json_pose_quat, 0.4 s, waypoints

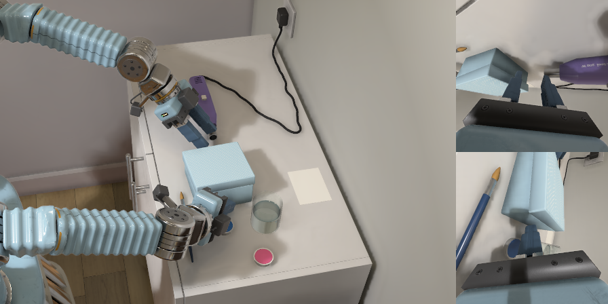R 585 -276 31, 70 49 -53, 43 30 85, 0. L 611 -93 48, 50 -45 -74, 67 75 0, 41. Camera 205 -1051 1107, 30 62 -73, 92 -39 5
{"right": {"position": [0.585, -0.276, 0.031], "rotation": [0.225, 0.404, 0.776, 0.430], "gripper": 0.000}, "left": {"position": [0.611, -0.093, 0.048], "rotation": [0.336, 0.333, 0.872, -0.130], "gripper": 0.041}}

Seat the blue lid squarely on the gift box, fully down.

{"right": {"position": [0.586, -0.266, 0.031], "gripper": 0.004}, "left": {"position": [0.612, -0.093, 0.048], "rotation": [0.335, 0.333, 0.872, -0.130]}}
